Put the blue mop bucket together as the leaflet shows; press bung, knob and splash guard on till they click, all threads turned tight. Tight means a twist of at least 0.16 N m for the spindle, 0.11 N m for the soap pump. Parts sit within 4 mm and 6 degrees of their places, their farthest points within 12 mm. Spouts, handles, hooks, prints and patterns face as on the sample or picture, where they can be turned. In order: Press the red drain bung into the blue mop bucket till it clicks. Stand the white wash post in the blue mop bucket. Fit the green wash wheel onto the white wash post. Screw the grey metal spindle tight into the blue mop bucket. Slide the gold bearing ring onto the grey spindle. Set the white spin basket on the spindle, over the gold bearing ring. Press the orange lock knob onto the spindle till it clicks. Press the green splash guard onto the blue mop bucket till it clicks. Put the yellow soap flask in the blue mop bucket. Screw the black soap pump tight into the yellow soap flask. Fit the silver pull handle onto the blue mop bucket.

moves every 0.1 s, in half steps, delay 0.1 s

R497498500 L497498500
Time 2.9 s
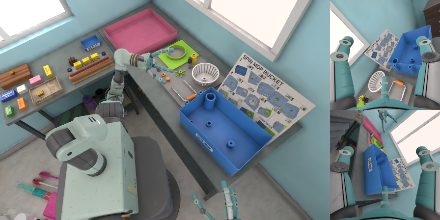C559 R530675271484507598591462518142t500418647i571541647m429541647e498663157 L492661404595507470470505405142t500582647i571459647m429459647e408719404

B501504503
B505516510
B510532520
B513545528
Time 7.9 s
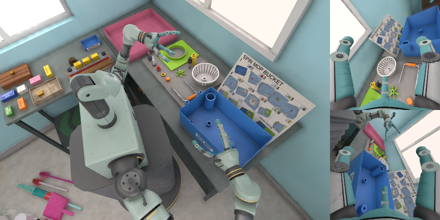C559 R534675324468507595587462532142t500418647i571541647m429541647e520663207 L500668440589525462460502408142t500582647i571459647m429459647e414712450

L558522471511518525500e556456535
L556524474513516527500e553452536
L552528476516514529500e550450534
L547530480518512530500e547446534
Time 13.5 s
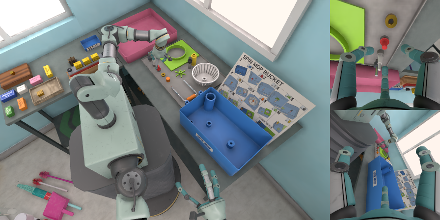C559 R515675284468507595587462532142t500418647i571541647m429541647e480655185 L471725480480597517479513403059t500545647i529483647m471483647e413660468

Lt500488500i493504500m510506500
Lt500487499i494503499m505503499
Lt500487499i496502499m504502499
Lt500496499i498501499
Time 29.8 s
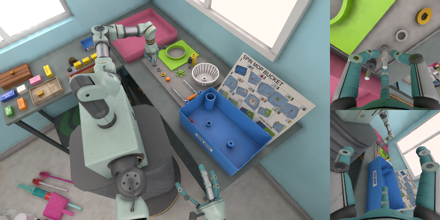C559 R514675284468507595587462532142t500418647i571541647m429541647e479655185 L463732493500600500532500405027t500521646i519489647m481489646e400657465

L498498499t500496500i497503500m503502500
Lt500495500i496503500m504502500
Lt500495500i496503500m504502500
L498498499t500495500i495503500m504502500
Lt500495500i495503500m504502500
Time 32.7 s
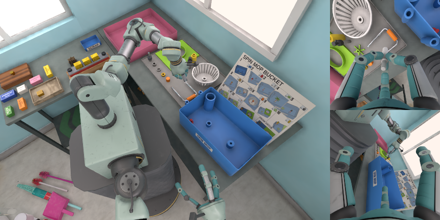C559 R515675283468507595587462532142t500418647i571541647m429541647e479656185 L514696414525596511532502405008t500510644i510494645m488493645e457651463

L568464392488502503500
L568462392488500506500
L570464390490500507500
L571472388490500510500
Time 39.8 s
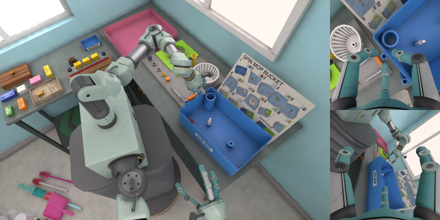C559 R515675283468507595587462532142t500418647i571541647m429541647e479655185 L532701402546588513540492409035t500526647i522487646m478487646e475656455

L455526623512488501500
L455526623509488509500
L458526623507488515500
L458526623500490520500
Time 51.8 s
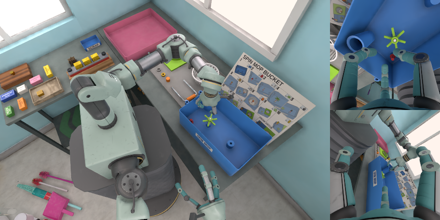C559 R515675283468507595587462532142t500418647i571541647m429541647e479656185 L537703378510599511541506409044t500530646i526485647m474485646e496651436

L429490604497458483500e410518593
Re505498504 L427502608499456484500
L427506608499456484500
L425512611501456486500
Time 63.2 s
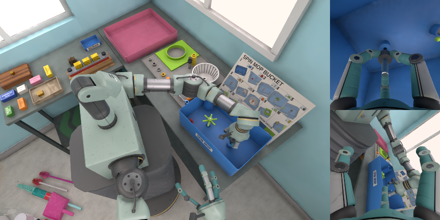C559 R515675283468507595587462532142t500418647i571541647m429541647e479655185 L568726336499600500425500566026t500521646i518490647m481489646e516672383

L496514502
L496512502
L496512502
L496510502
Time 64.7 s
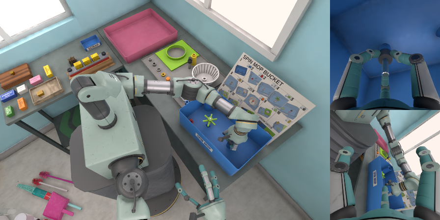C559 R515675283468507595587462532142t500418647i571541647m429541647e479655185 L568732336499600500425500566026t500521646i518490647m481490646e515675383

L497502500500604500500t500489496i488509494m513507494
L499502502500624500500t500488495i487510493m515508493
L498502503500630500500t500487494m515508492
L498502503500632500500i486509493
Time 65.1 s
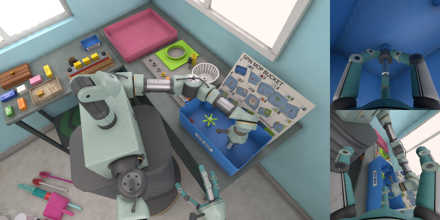C559 R515675283468507595587462532142t500418647i571541647m429541647e479655185 L568732336499600500483499599025t500522646i518491646m482490646e516670383

L496502502500632500500
L496502502500632500500
L499502502500632500500
L499502502500632500500
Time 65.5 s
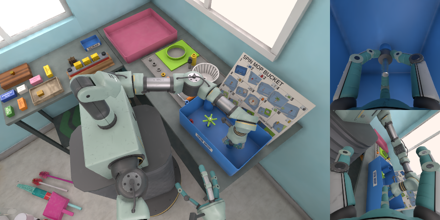C559 R515675283468507595587462532142t500418647i571541647m429541647e479655185 L568732336499600501557499582025t500521646i518491646m482490645e517667383

L499502502500634500500e501494496
L497502500500634500500
L497502500500634500500
L499502502500632500500
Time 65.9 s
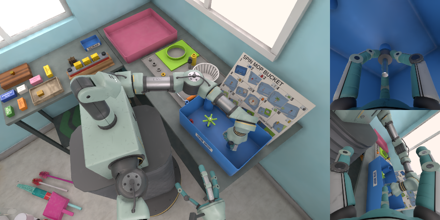C559 R515675283468507595587462532142t500418647i571541647m429541647e479656185 L568732336500600501598500517025t500521646i518490646m482490645e517664383

L497502500500632500500
L497502500497632500500
L497502500497632500500
L497502500500632500500
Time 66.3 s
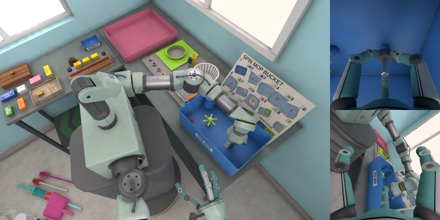C559 R515675283468507595587462532142t500418647i571541647m429541647e479656185 L568732336501600500582500443025t500521646i518490646m482489645e517662384

L497502500500634500500e500496493
L497502500500634500500i486511492m514509493
L497502500500634500500
L497502500498632499500
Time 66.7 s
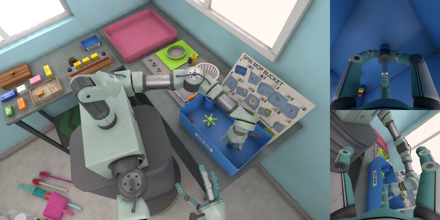C559 R515675283468507595587462532142t500418647i571541647m429541647e479655185 L568733336501600500518500402025t500521646i518490646m482490645e517660384

L497502500500632500500
L497502500499632502500
L497502500500632500500
L497502500500632500500
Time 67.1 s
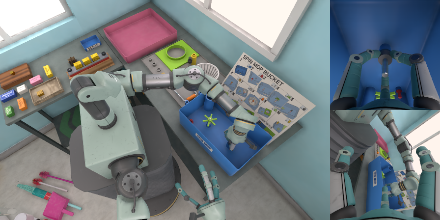C559 R515675283468507595587462532142t500418647i571541647m429541647e479655185 L568733336501600499444500417025t500521646i517490646m481490645e517658383

L497502500500634500500
L497502500500634500500
L497502500500610500500
L497502500500568500500
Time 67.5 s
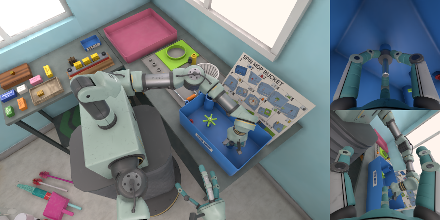C559 R515675283468507595587462532142t500418647i571541647m429541647e479655185 L568733336500600499402500479025t500521646i517490646m481490645e517656382

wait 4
L496500502t500493498i493505497m508504497
L496498502t500499500i499500500m501500500
Lt500501500i501499500m499499500
L497496500500494500500t500502500i502499500m498499500
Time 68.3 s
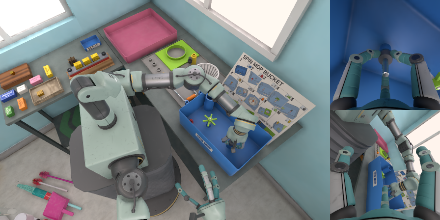C559 R515675283468507595587462532142t500418647i571541647m429541647e479655185 L568732336500600499400500491027t500522646i518490646m481490646e517656382

L496496502500456500500t500504500i503499500m497498500e502512497
L496496502500414500500t500505500i506497500m496497500
L494498501500382500500t500504500i505497500
L496496502500370500500
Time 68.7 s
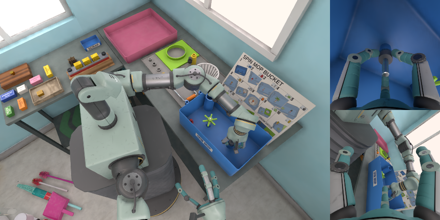C559 R515675283468507595587462532142t500418647i571541647m429541647e479656185 L568732336500600499408500462037t500527646i522488646m477487646e517657383

L496496502500368500500m499499501
L496496502500366500500i501499500
L497496500500366500500
L499496502500366500500
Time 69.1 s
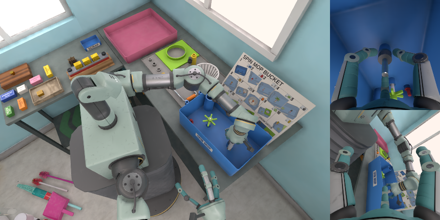C559 R515675283468507595587462532142t500418647i571541647m429541647e479656185 L568732336500600499462500408041t500529646i525486646m475486647e517658383

L499496502500368500500e501516491
L496498502502368501500
L496498502500368500500
L496498502500366500500
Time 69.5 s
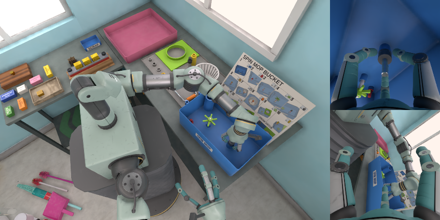C559 R515675283468507595587462532142t500418647i571541647m429541647e479654185 L568732336500600500539500408041t500529646i525486647m475486647e517660383

L496498502500368500500
L496496502500368500500
L496496502500368500500e501522496
L497496500500366500500
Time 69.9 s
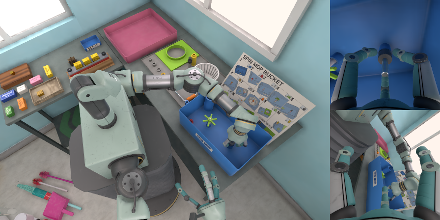C559 R515675283468507595587462532142t500418647i571541647m429541647e479654185 L568732336500600500589500454041t500529646i525486647m475486647e517662384

L497498500500366500500
L497496500500366500500
L497496500500368500500
L494498501500368500500
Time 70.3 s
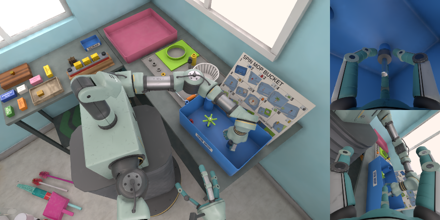C559 R515675283468507595587462532142t500418647i571541647m429541647e479655185 L568732336500600500591500541041t500529646i525486647m475486647e517666384

L496498502500368500500
L496498502500368500500
L497498500500368500500e497526490
L497498500500368500500
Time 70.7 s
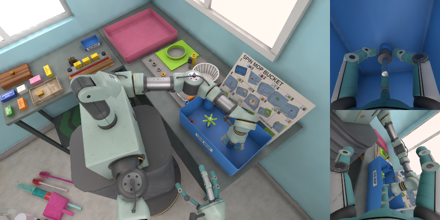C559 R515675283468507595587462532142t500418647i571541647m429541647e479655185 L568732336500600500544500590041t500529646i525486647m475486647e517668384

L497498500500366500500
L497496500500366500500
L497496500500368500500
L496496502500376500500
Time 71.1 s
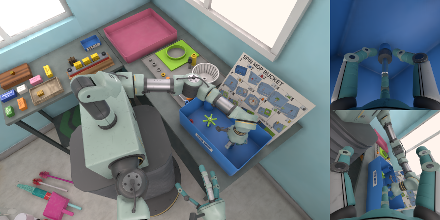C559 R515675283468507595587462532142t500418647i571541647m429541647e479655185 L568732336500600500467500594041t500529646i525486647m475486647e516672384

L496498502500412500500
L496498502500454500500
hold
hold
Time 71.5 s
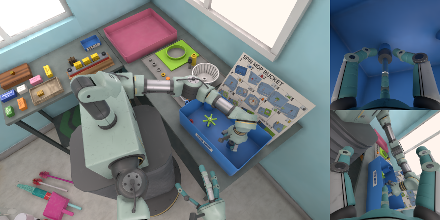C559 R515675283468507595587462532142t500418647i571541647m429541647e479655185 L568732336500600500420500560041t500529646i525486647m475486647e516674383

L497496500
Lt500496500i496502500m504502500
L497498500m505503500
Lt500495500i496502500m505503500
Lt500495500i496502500m505503500
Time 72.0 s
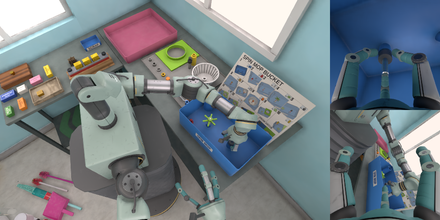C559 R515675283468507595587462532142t500418647i571541647m429541647e479655185 L568732336500600500420500560034t500525646i522487647m479488647e516674383

Lt500496500i496502500m505503500
Lt500501500i496502500m501500499
L497498500500506500500t500499500i499500500m503501499
L497498500500544500500t500494498i495503497m508505496
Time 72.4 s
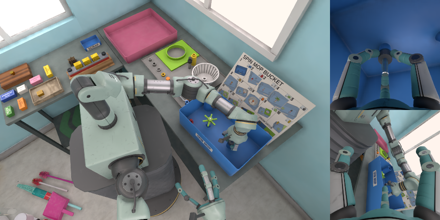C559 R515675283468507595587462532142t500418647i571541647m429541647e479655185 L568732336500600500420500560030t500524647i519489647m480489647e516674383

L496498502500586500500t500490496i491506495m512507494
L496498502500620500500m512507495
L499500502498630499500t500492497
L499500502498632499500
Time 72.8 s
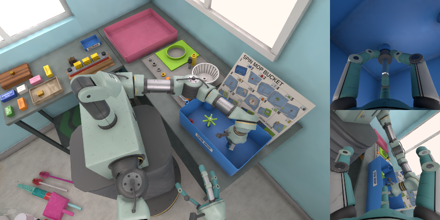C559 R515675283468507595587462532142t500418647i571541647m429541647e479655185 L568733336500600500459500591027t500522646i518489646m481490647e516671384

L497500500498634499500m511505495e504486495
L496502502501634498500t500491497i491507496m512506495
L497504500500634500500t500492497i492506496m511505495
L499502502500634500500t500491497i491507496m512506495
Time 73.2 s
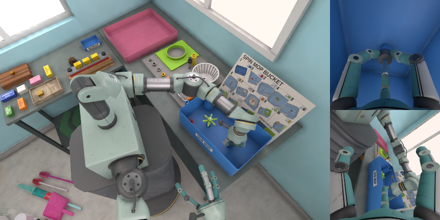C559 R515675283468507595587462532142t500418647i571541647m429541647e479655185 L568733336500600500536500593026t500522646i518489646m482490647e517668384

L499502502500634500500t500490496i489508495m514506494
L499502502500634500500t500489495i488508494m515507493
L497502500500634500500
L497502500500634500500i487509494
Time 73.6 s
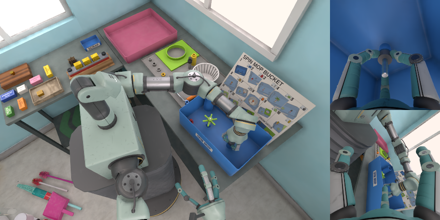C559 R514675283468507595587462532142t500418647i571541647m429541647e479655185 L568733336500600500592500539026t500521646i519489646m482490646e517665383

L497502500498634499500t500490496e501496496
L497502500498634499500
L497502500498632499500
L497502500500634500500
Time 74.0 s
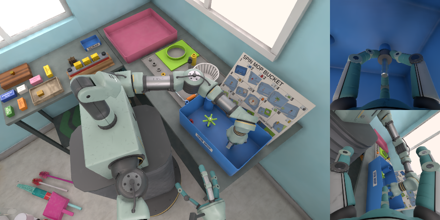C559 R515675283468507595587462532142t500418647i571541647m429541647e479655185 L568733336500600500596500471026t500521646i519489646m482490646e517663384

L497502500500634500500
L497502500500634500500
L497502500498634499500
L497502500498634499500
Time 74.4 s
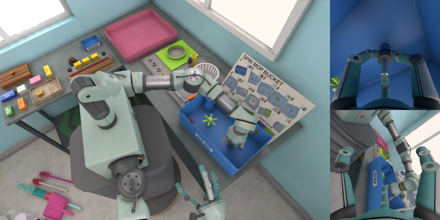C559 R515675283468507595587462532142t500418647i571541647m429541647e479655185 L568733336500600500546500411026t500521646i518489646m482490646e517661383

L497500500500634500500
L497500500500634500500
L498500499500634500500
L497502500500634500500
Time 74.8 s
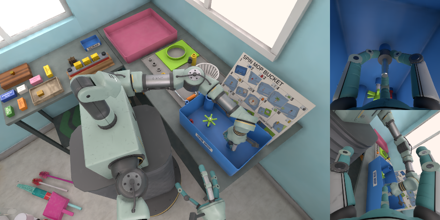C559 R515675283468507595587462532142t500418647i571541647m429541647e479655185 L568733336500600500468500405026t500521646i518489646m482490646e517658382

L497500500498634499500
L497500500500634500500
L497500500500626500500
L496500499500590500500
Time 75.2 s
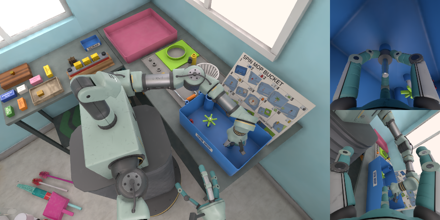C559 R515675283468507595587462532142t500418647i571541647m429541647e479655185 L568733336500600500406500465026t500521646i518489646m482490646e517656382

hold
hold
Li489510494
hold
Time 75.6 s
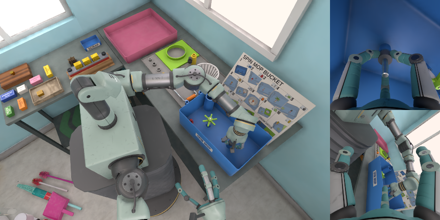C559 R515675283468507595587462532142t500418647i571541647m429541647e479655185 L568733336500600500400500494026t500521646i518489646m482490646e517655382

L496500499500500500500t500492497i491507496m511505496
Lt500497499i497502499m504502499
L496498499t500501500i500499500m499500500
L497496500t500502500i502499500m498499500
L497496500500492500500t500503500i503499500m498499500
L497496500500454500500t500504500i504498500m497498500e502512497
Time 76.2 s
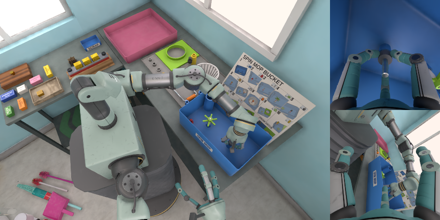C559 R515675283468507595587462532142t500418647i571541647m429541647e479655185 L568733336500600500400500495030t500523647i520488646m480489647e517655382

L497496500500412500500t500505500i504498500m495497500
L496496502500380500500i504498500
L496496502500370500500
L496496502500368500500
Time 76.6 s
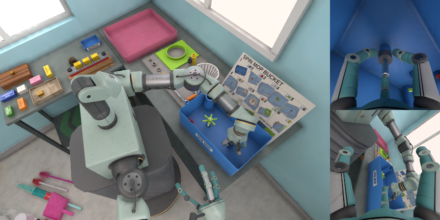C559 R515675283468507595587462532142t500418647i571541647m429541647e479655185 L568733336500600500410500456039t500528647i523486646m476487647e517657382

L497496500500368500500
L497496500500366500500
L497496500500366500500
L496498502500366500500e498518499
